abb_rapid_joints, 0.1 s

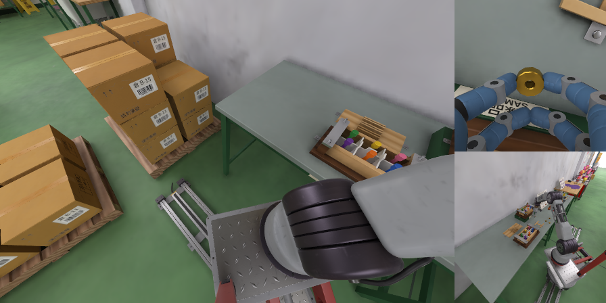R joints 95 48 77 8 51 -153, 259 -689 65, 10 -8 -99, 59 81 0, 20, tips 19 -18 146, 18 18 146, -18 6 142, -18 -6 141. Torso joints 381. Base. Camera 292 175 520, 54 -12 -83, -21 -98 0
MoveAbsJ [95.0,47.8,77.1,7.8,51.5,-153.4], vmax, fine, tool0;
g_MoveTo 20.1;
Set_thumb [18.6,-17.9,146.0];
Set_index [18.4,18.2,146.0];
Set_middle [-18.4,5.6,141.5];
Set_ring [-18.4,-5.9,141.5];
Set_torso [380.8];
Set_base [0.0,0.0,0.0];

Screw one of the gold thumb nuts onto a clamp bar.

MoveAbsJ [91.9,41.4,84.4,7.6,51.0,-156.8], vmax, fine, tool0;
g_MoveTo 5.4;
Set_thumb [18.6,-1.6,139.5];
Set_index [18.4,-5.8,136.0];
Set_middle [-18.4,-3.5,137.5];
Set_ring [-18.4,3.3,137.4];
